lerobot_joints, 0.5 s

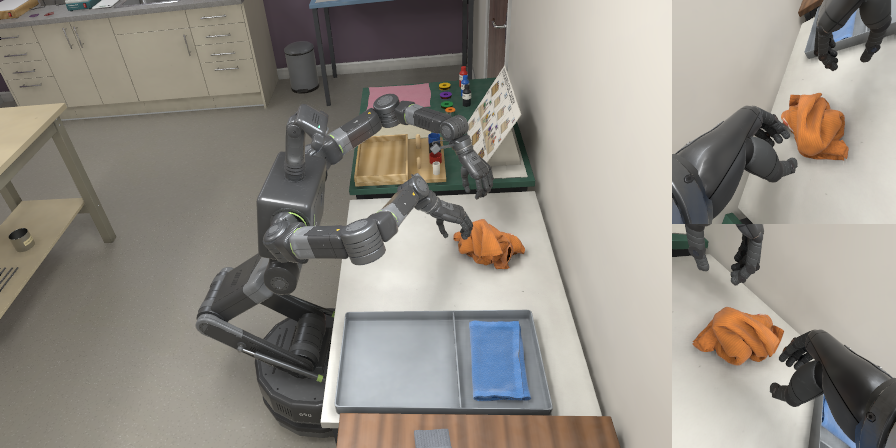R joints 127 29 -107 107 70 -65 76, 555 -47 152, 8 1 -100, 98 17 8, 36, tips 15 21 125, 20 73 125, 4 73 126, -12 73 121, -27 75 110. L joints 120 39 -99 83 106 -58 -3, 615 144 170, 0 0 -100, -70 71 0, 32, tips 15 -23 124, 21 -70 125, 4 -71 126, -12 -71 122, -27 -73 109. Torso joints 167. Base. Camera 573 -1444 1305, -21 76 -61, 98 17 -13
{"right_j1.pos": 127.2, "right_j2.pos": 29.2, "right_j3.pos": -106.8, "right_j4.pos": 107.4, "right_j5.pos": 70.0, "right_j6.pos": -65.0, "right_j7.pos": 75.7, "right_grip.pos": 38, "right_thumb_x.pos": 15.5, "right_thumb_y.pos": 21.3, "right_thumb_z.pos": 124.5, "right_index_x.pos": 20.5, "right_index_y.pos": 72.9, "right_index_z.pos": 125.0, "right_middle_x.pos": 3.6, "right_middle_y.pos": 72.7, "right_middle_z.pos": 125.7, "right_ring_x.pos": -12.5, "right_ring_y.pos": 73.4, "right_ring_z.pos": 121.5, "right_little_x.pos": -27.1, "right_little_y.pos": 74.9, "right_little_z.pos": 109.5, "left_j1.pos": 119.8, "left_j2.pos": 39.5, "left_j3.pos": -99.4, "left_j4.pos": 83.0, "left_j5.pos": 105.8, "left_j6.pos": -57.8, "left_j7.pos": -2.9, "left_grip.pos": 34, "left_thumb_x.pos": 15.1, "left_thumb_y.pos": -23.1, "left_thumb_z.pos": 124.3, "left_index_x.pos": 21.2, "left_index_y.pos": -70.4, "left_index_z.pos": 125.3, "left_middle_x.pos": 4.1, "left_middle_y.pos": -70.8, "left_middle_z.pos": 125.6, "left_ring_x.pos": -12.5, "left_ring_y.pos": -70.9, "left_ring_z.pos": 121.7, "left_little_x.pos": -27.3, "left_little_y.pos": -73.0, "left_little_z.pos": 109.3, "t1.pos": 166.7, "forward.pos": 0.0, "left.pos": 0.0, "turn_left.pos": 0.0}

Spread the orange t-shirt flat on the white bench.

{"right_j1.pos": 127.2, "right_j2.pos": 29.6, "right_j3.pos": -106.8, "right_j4.pos": 107.6, "right_j5.pos": 69.9, "right_j6.pos": -64.9, "right_j7.pos": 75.7, "right_grip.pos": 38, "right_thumb_x.pos": 15.4, "right_thumb_y.pos": 21.4, "right_thumb_z.pos": 124.5, "right_index_x.pos": 20.4, "right_index_y.pos": 72.9, "right_index_z.pos": 125.0, "right_middle_x.pos": 4.0, "right_middle_y.pos": 73.0, "right_middle_z.pos": 125.1, "right_ring_x.pos": -12.9, "right_ring_y.pos": 72.7, "right_ring_z.pos": 122.2, "right_little_x.pos": -27.0, "right_little_y.pos": 75.1, "right_little_z.pos": 109.5, "left_j1.pos": 119.9, "left_j2.pos": 39.3, "left_j3.pos": -99.4, "left_j4.pos": 83.1, "left_j5.pos": 105.6, "left_j6.pos": -57.8, "left_j7.pos": -2.6, "left_grip.pos": 34, "left_thumb_x.pos": 14.9, "left_thumb_y.pos": -22.9, "left_thumb_z.pos": 125.0, "left_index_x.pos": 21.2, "left_index_y.pos": -70.3, "left_index_z.pos": 125.4, "left_middle_x.pos": 4.2, "left_middle_y.pos": -70.7, "left_middle_z.pos": 125.6, "left_ring_x.pos": -12.5, "left_ring_y.pos": -71.0, "left_ring_z.pos": 121.7, "left_little_x.pos": -27.9, "left_little_y.pos": -73.2, "left_little_z.pos": 109.1, "t1.pos": 166.7, "forward.pos": -3.0, "left.pos": 48.9, "turn_left.pos": 0.0}
